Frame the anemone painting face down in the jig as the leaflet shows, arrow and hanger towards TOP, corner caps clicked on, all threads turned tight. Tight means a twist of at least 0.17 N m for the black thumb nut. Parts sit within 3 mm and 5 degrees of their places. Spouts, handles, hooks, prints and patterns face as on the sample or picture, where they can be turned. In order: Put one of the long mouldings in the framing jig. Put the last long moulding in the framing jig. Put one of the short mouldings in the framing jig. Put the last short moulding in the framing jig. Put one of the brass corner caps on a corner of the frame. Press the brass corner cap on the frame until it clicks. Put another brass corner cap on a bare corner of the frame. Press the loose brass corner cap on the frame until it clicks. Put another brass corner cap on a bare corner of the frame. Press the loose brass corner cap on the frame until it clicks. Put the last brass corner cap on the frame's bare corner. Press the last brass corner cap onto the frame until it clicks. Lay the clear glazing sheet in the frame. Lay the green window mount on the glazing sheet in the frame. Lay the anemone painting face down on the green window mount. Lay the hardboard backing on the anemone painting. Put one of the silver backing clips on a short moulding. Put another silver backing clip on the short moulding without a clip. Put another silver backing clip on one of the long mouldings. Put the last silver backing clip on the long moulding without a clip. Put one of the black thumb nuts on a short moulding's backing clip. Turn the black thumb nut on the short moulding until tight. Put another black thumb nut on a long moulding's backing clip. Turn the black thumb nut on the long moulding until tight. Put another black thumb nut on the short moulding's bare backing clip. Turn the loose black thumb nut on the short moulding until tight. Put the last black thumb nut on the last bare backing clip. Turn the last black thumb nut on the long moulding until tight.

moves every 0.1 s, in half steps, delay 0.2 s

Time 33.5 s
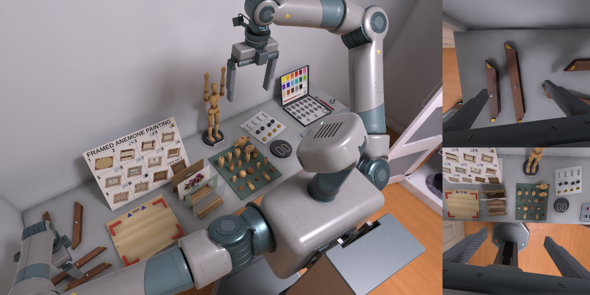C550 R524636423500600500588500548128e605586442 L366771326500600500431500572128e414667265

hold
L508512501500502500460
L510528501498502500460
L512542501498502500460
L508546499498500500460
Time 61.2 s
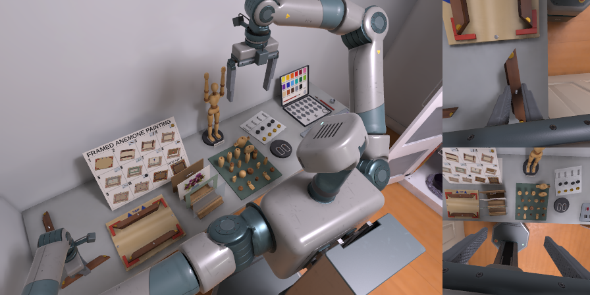C550 R524636423500600500588500548128e605586442 L384765320500600500565501424023e421660253

L585492575500448498500
L588496577500448498500
L589496575500446498500
L590496577500446500500
L591496575500446500500
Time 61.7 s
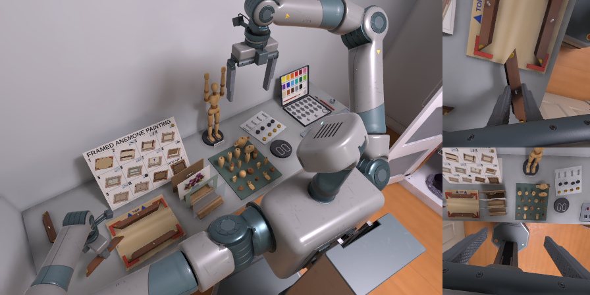C550 R524636423501600500588500548128e605586442 L399762334500600500587500450023e418662256

L590498577500448500500
L588498577500448500500
L588498577502448500500
L588498577502446500500
L589498575502446500500e474530584
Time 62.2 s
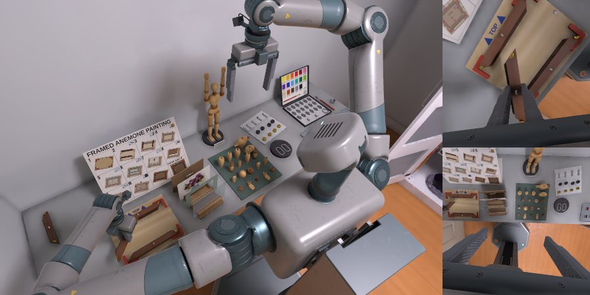C550 R524636423501600500588500548128e605586442 L416762349500600500599500484023e413668267

L589498575500446498500e475532592
L588496577500448498500
L588498577500448498500
L589502575500448500500
L583516570500448500500
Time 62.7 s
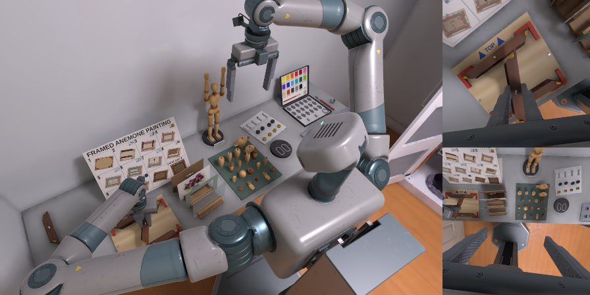C550 R524636423500600500588500548128e605586442 L432762364500600500598500520023e408674283

L575532564500448500500
L564544553502454500500
L549546540502460500500
L532534524502474500500
hold
